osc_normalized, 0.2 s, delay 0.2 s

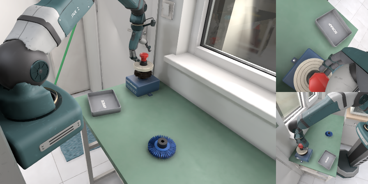R 697 107 208, 55 -24 -80, -73 32 -60, 60, tips 15 9 124, 21 84 125, 4 84 125. Camera -122 -455 625, 68 49 -55, 60 -80 3

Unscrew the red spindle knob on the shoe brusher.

[-0.001, 0.007, 0.001, -0.001, 0.001, -0.706, -0.20, 0.002, 0.002, 0.006, 0.000, 0.000, 0.000, 0.000, 0.000, 0.000]
